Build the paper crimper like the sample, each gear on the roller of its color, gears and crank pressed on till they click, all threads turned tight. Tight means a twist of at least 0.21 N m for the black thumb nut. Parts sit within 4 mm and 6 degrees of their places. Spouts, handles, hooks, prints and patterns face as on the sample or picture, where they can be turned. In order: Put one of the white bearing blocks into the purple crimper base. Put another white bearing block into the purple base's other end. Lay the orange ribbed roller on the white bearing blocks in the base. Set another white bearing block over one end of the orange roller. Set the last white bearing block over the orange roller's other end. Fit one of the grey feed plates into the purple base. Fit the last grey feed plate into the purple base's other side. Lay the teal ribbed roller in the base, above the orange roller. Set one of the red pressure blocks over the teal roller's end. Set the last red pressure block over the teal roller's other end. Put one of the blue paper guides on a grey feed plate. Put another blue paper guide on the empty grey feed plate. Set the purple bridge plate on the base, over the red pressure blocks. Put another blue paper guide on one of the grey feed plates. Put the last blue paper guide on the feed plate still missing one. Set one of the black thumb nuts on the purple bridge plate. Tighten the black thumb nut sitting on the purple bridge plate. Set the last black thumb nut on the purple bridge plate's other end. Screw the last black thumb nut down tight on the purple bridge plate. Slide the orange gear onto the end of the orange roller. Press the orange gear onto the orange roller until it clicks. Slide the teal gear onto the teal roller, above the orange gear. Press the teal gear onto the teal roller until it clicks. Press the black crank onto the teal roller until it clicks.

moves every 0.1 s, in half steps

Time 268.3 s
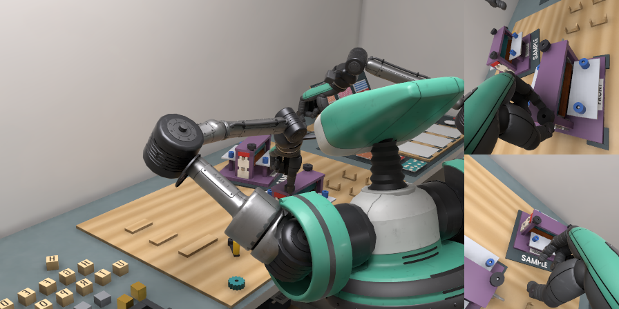C521 R557627633500600500420500560020t515522624i515571625m507543574r490540566l479540559e654606595 L539652590499600500486500401010t516471624i515436625m507456566r491460559l479461553e474597508

L500498500500606500500t500492498i502510497m500500497l500499498
L500498500500606498500t499494499i501507499m500500497e461602520
L500500500500608498500t499496499i501505499m500499499r499499499l500499499
L498500500500612498500m500500501r499498500l500499501
L500500500500616500500t499496499i501504499r499499501
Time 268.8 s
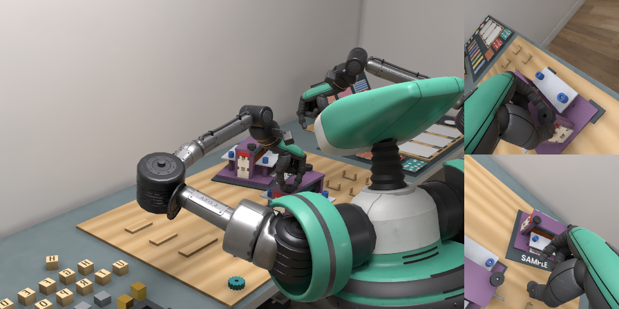C521 R557627633500600500420500560020t515522624i515571625m507543574r490540566l479540559e654605595 L538652590499600500412500453012t516472624i515435626m507456564r490458557l478459552e467619513

L502500498500618500500t498498499m500501503r500500502l500500502
L502500498500618500500t498495499i501508498e552524583
L500500500500618500500t499492498i501511497m499500500r500500499l501500500
L500500500500618500500t500487497i502515496m500499498r500499498l500500499e576490582
L500500500498618500500i502515495l500500498
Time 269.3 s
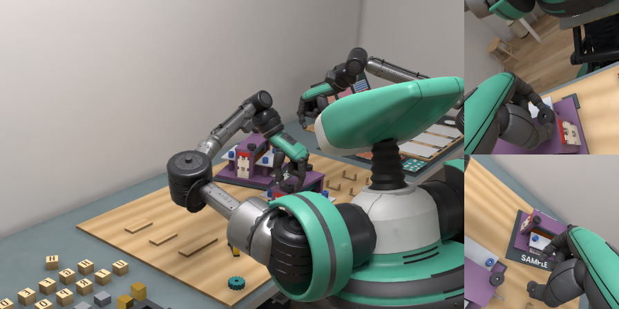C521 R557627633500600500420500560020t515522624i515571625m507543574r490540566l479540559e654605595 L538652590501600500415500552011t515471624i515435625m507456565r490458557l478459552e480625533

L500498500500612502500t500487497m500499498e582472563
L502500500500602502500t500490497i502512496r500499499e576444541
L502500500500590502500t500492498i502509498e575400517
Re502500500 L500498500500572502500t500497499i501503499e572394501
L498498500500550502500t499500500i500499500m500500501r500501500e562414495
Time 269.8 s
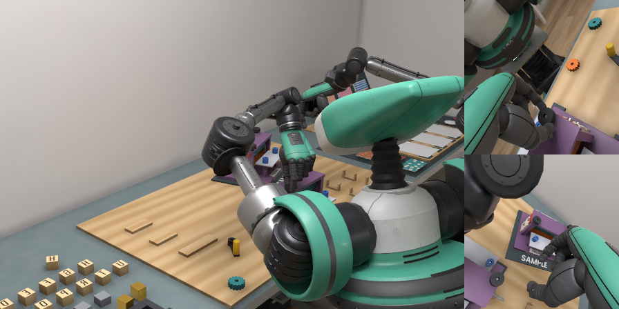C521 R557627633500600500420500560020t515522624i515571625m507543574r490540566l479540559e654605595 L539652590500600500476500597012t516472624i516435625m506455563r490457556l478459551e499609542

L498500500500514502500t499501500
L498498500500478502500t499502500i499498500
L498500498502436502500i500498500e454510483
L498500498502406502500t500504500i500497500e421532472
L498500498500388500500i500497500e402538453
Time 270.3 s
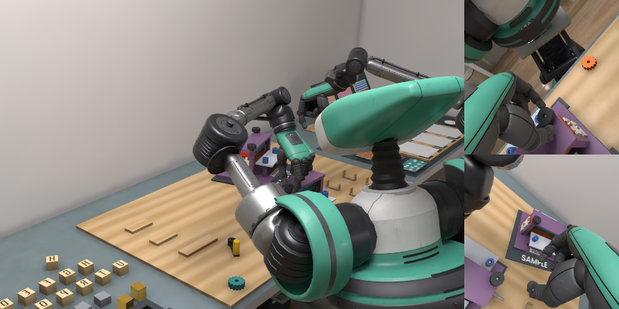C521 R557627633500600500420500560020t515522624i515571625m507543574r490540566l479540559e654605595 L539653590499600500438499578017t515475624i515431625m506455564r490458557l478459551e495606538

Re498500500 L498500498500382498500m500501501r500500501l500500501e400544443
L500498500502382500500m500501505r500501504e407540434
L500496500502382500500m500500506l501502505
L500496498502382500500m500500506r500501507l501501503
L500498498502382500500m500500505r500501505l501502504e452464406
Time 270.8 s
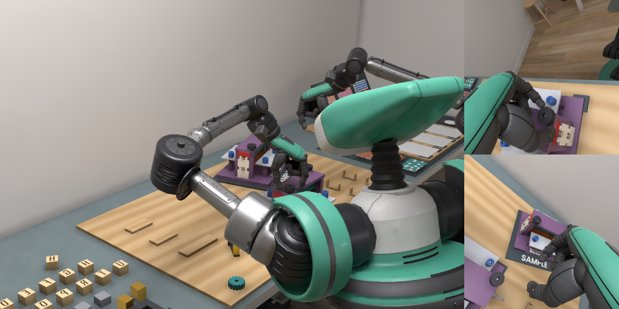C521 R557627633500600500420500560020t515522624i515571625m507543574r490540566l479540559e654605595 L538653590499600500401499487019t515477624i515429625m507456571r490459563l479460555e474612521

L502498498502382500500m500501504r500501504l501501503
L502498500502384500500m500500502e496426419
L502498500502390500500r500500501l500500502
L502498498502394500500m500500501r500500501e544400448
L502500498502398502500l500500501
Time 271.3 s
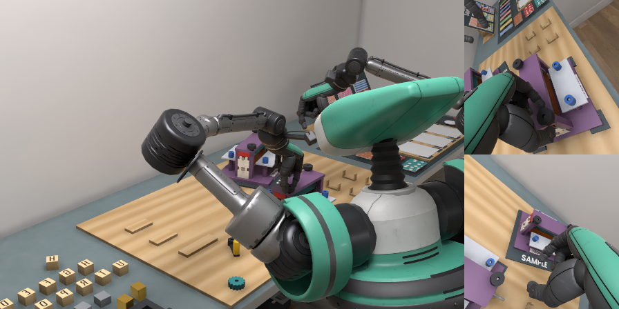C521 R557627633500600500420500560020t515522624i515571625m507543574r490540566l479540559e654605595 L539652589500600499455499411019t515477624i515429625m507457574r490460566l479461559e474594504

L500498500502398502500l500500501e581404479
L500500500500396502500e569438506
L500500500500390502500e549474539
L500498502502396502500t500496500i500504500e533500561
L500498502502422502500i500505500e518514559
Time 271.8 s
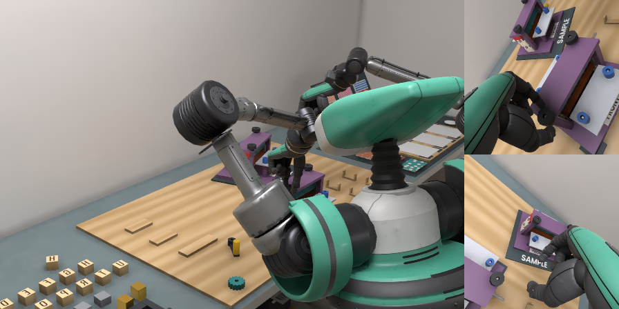C521 R557627633500600500420500560020t515522624i515571625m507543574r490540566l479540559e654605595 L539652590501600500541500409016t515475624i515431625m507457574r490460566l479461559e489581507

L500500500500458502500t500496500i500505500e497526546
L500498500500498502500e468542525
L500498498500536500500t502488497i502512497m500500498r500500498l500499499e444556504
L500500498498574500500t503477493i504522492m500500497r500500497l501500497
L500500498498600500500t503471489i505528488m500500497l501499497
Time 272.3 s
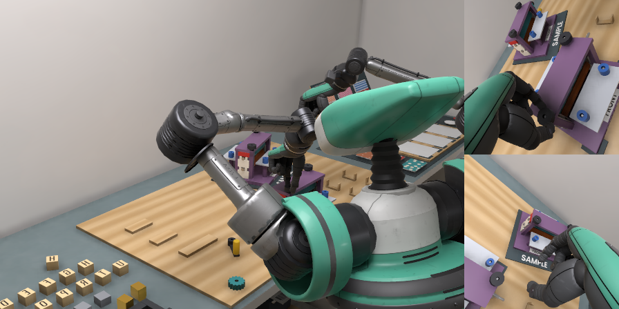C521 R557627633500600500420500560020t515522624i515571625m507543574r490540566l479540559e654605595 L539652590499600500518500402010t516471624i516436625m507457572r490460564l479461558e480591511

L500500498500610500500m500500497r500500497e433570465
L500500500500608498500t502472489i505528488m500500497r500500497l501500498
L500498500500606498500t501474490i505526489m500500497r500500497l500500498e454584497
L500498500500602498500t500482494i503519494
L500500500502580498500t500494499i501506499m500500501r500500501l500500501
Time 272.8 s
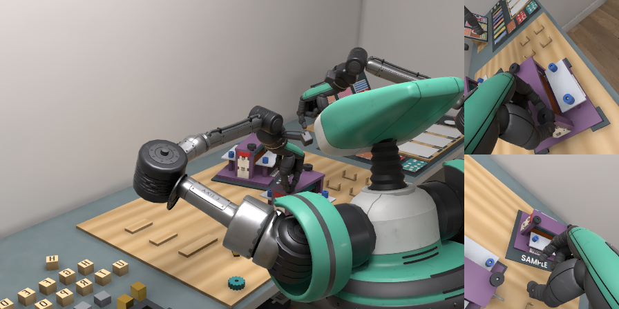C521 R557627633500600500420500560020t515522624i515571625m507543574r490540566l479540559e654606595 L538652590499600500433499425010t517471624i515436625m507457568r490460560l479460555e467611509

L500500500502550498500t500501500i500499500m500500502
L500500500500508500500i500499500
L500500500500472500500t499501500i500498500
L500498500500434500500t499502500i500498500
L502500498500408500500t500503500i500497500
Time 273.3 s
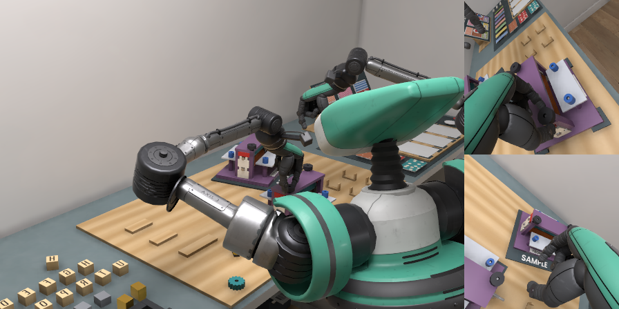C521 R557627633500600500420500560020t515522624i515571625m507543574r490540566l479540559e654606595 L538652590500600500447500415015t516474624i515432625m507456570r491460562l479461556e467612509

L504498497500394502500t500503499e532424495
L504498499500388502500
L502498502500386502500t499501500m500500502r500500502l500500502e562424534
L500500500500392502500t499499501i500502500m499500504r500500504l500500504
L498498500500414502500t499497501i500504500e563452540
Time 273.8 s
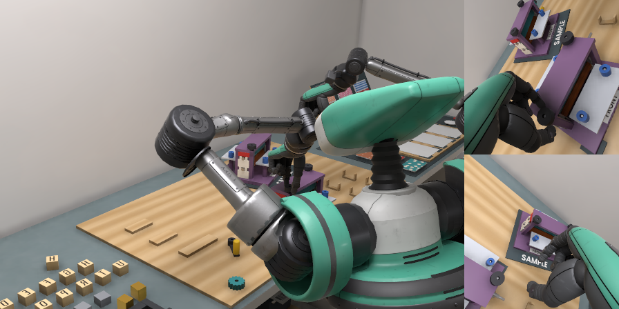C521 R557627633500600500420500560020t515522624i515571625m507543574r490540566l479540559e654605595 L539652590500600500538500407017t516476624i515431625m506457573r491460565l479461559e479594513

L500498500500444502500t499496500i500504500
L500500500500472502500t499499500i500501500
L500500498500490500500t500490498i501509498m500500499r500500499l500500499
Lt502479494i503521493m500500497r500500497l500500497
Lt503470489i505529488
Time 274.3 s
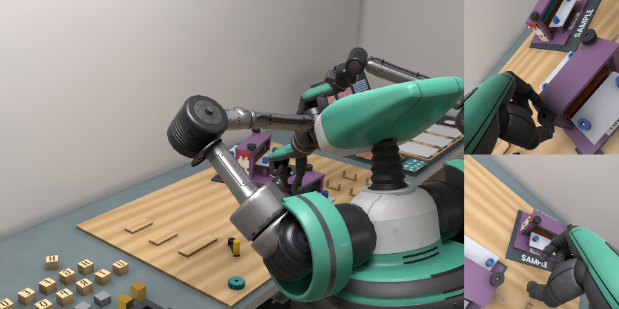C521 R557627633500600500420500560020t515522624i515571625m507543574r490540566l479540559e654605595 L539652590500600500554500416010t515471624i515436625m506457572r491460564l479461558e485591517

L502498500500502502500t503473490i505527489m500500497r500500497l501500497
L502498500500512502500t502474491i504525490m500500497r500500497l501499498
L500498500500526500500t502476491i504523491m500500497l501499498
L500500500500548498500t502477492i504522492m500500497r500500497l500500498e464520473
L500500498500566500500t502478492m500500497l500500498
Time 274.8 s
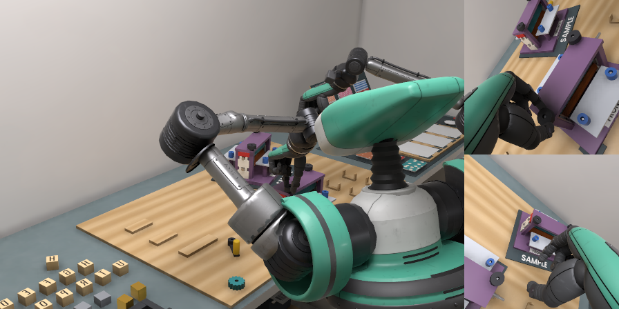C521 R557627633500600500420500560020t515522624i515571625m507543574r490540566l479540559e654605595 L539652590500600500533500405010t515471624i515436625m506457567r491460560l479460554e481593514

L500498500500576500500t502479493i504521493m500500497r499500497l500500498
L500500500500580500500t501479493m500500497l500499498
L500498500500580498500e456552474
L500500500500580498500t501480493m500499498r500499499l500499498
L502500500500580500500
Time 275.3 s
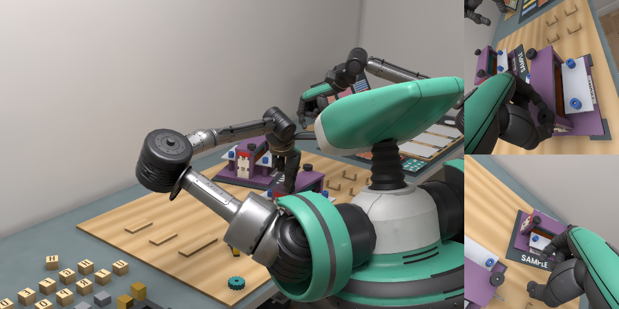C521 R557627633500600500420500560020t515522624i515571625m507543574r490540566l479540559e654605595 L538652590500600500465500406010t514471624i517436625m506456564r490460557l478459552e469605508

L500500500500580500500t503480494i502520493m500499499r500498499l500499499e483546506
L500500500500580500500
L500500500500580500500
L500500500500580500500r500499499
L500500500500580500500e513532544
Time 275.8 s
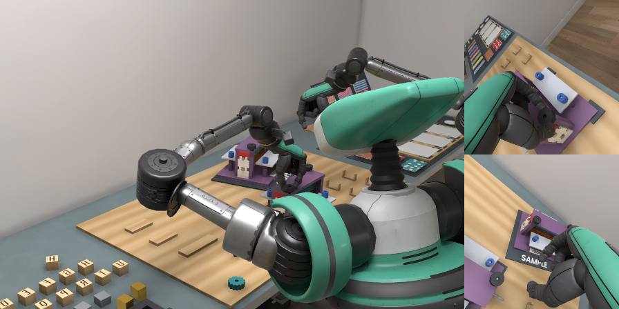C521 R557627633500600500420500560020t515522624i515571625m507543574r490540566l479540559e654606595 L538652590500600500413500451011t516471624i516436625m506455563r490458556l478458551e467617513

L502500500500580500500
L502498500500582500500
L502500498500582500500
L500500498500580500500t499480493e541512559
L500500498500580500500
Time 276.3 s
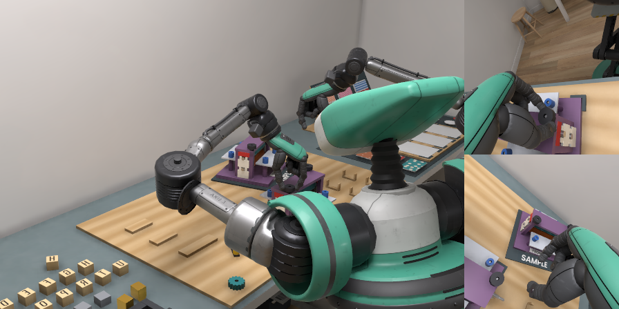C521 R557627633500600500420500560020t515522624i515571625m507543574r490540566l479540559e654605595 L538652590500600500402500519010t519471624i515435625m506455563r490458556l478458551e474623526

L502500498500580500500
L502500498500580500500t496480493e554500554
L500500498500580502500
L500498498500580502500e558486543
L500498498500578502500t492481493i504521492e556474533
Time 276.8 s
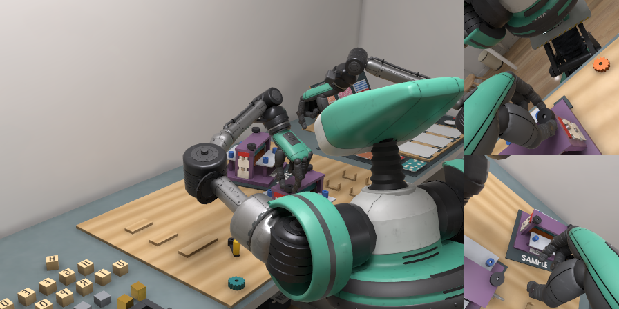C521 R557627633501600500420500560020t515522624i515571625m507543574r490540566l479540559e653606595 L538653589500600500436500577009t521470624i515436625m506455563r490458556l478458551e488623539

L502498502500560502500e548462523
L505498503500542502500e535458509
L502500500500496500500t489482494i503521492e496506499
Le485520497
hold
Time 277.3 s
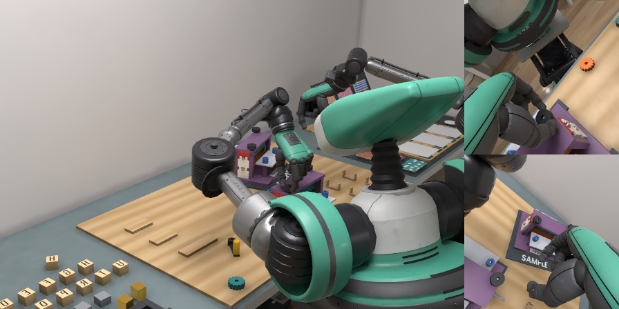C521 R557627633501600500420500560020t515522624i515571625m507543574r490540566l479540559e654606595 L538653589501600500448501586009t521470624i515436625m506455563r490458556l478458551e492620541

hold
Lt489482493i504521492
L504500501500502500500
L503498504502516502500e515480505
L505498503504532501500t488481493e527450503
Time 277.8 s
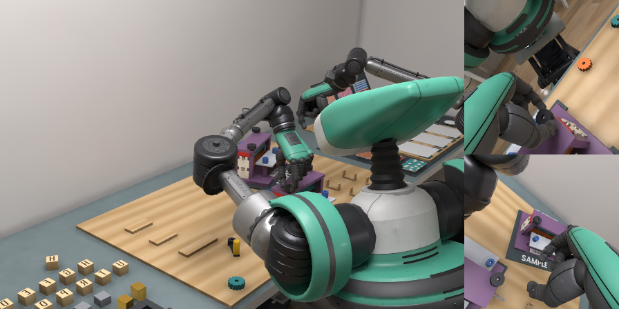C521 R557627633501600500420500560020t515522624i515571625m507543574r490540566l479540559e654605595 L538653589500600500455500589010t520470624i515436625m506455563r490458556l478458551e493619542

L505498503504530501500e527448501
R502498500
hold
hold
L502498502500512502500e516478501
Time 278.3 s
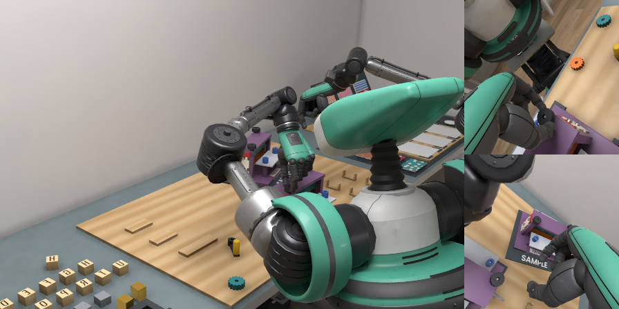C521 R557627633500600500420500560020t515522624i515571625m507543574r490540566l479540559e653606595 L538652589500600501464499593010t517471624i515435625m506455563r490458556l478458551e496613541

Re500498500 L502498502500522502500e529464500
L502498502500520502500
hold
hold
hold
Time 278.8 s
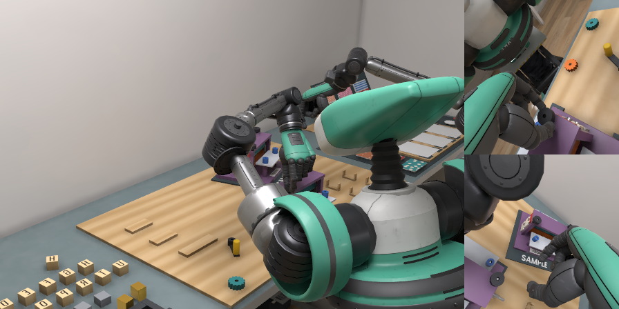C521 R557627633500600500420500560020t515522624i515571625m507543574r490540566l479540559e653605595 L538652590500600500474499596010t517471624i515435625m506455563r490458556l478458551e500608542

L502498502502508500500e509484496
L502498502502516500500e518478500
hold
L502498500500506500500t491482494i504523492
hold
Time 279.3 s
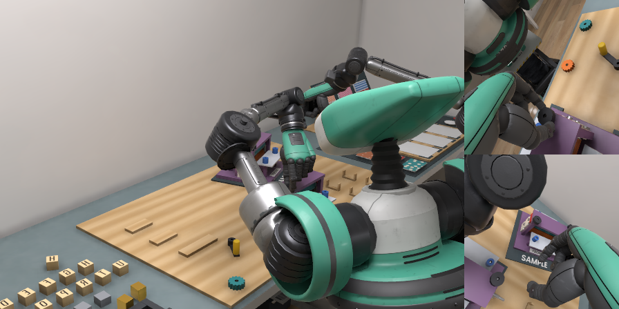C521 R557627633500600500420500560020t515522624i515571625m507543574r490540566l479540559e653605595 L539652590500600501480499598011t517471624i515435625m506455563r490458556l478458551e502606541

hold
L502498500500496500500t493486495i503518494
L502498500500490500500t497495499i501506499e497496496
Lt500501500i500499500e499494496
L502498500502496500500t500501500i500499500
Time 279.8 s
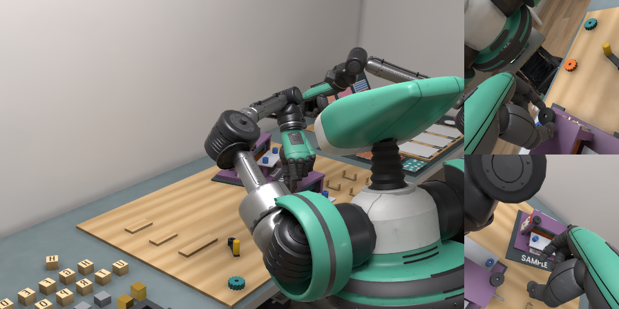C521 R557627633500600500420500560020t515522624i515571625m507543574r490540566l479540559e654605595 L539652590500600501476499597013t517472624i515433625m506455563r490458556l478458551e502605541

Lt499502500i500498500
Lt499502500i500498500
Lt499503500i500497500
hold
Lt499503500m500501504r500502502l500501501
L500492500m500500506r500502506l501502505
